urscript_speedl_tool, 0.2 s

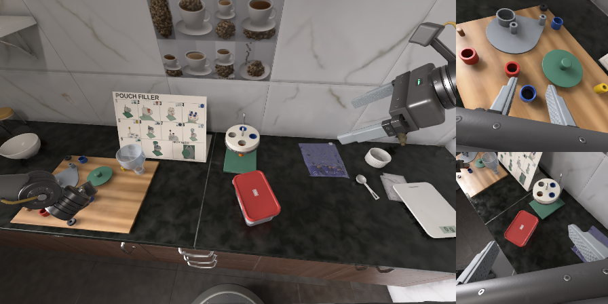R 255 241 303, -50 77 40, 54 -9 84, 110. L -551 626 349, -51 68 53, 72 0 70, 46. Base. Camera 707, 0 75 66, 100 0 0

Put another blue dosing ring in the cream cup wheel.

speedl(in_tool([0.000, 0.000, 0.000, 0.00, 0.00, 0.00]), a=5) # right
rq_move(0) # right
speedl(in_tool([-0.014, -0.007, 0.016, 0.01, 0.01, 0.00]), a=5) # left
rq_move(149) # left
set_base([0.000, 0.000, 0.00])
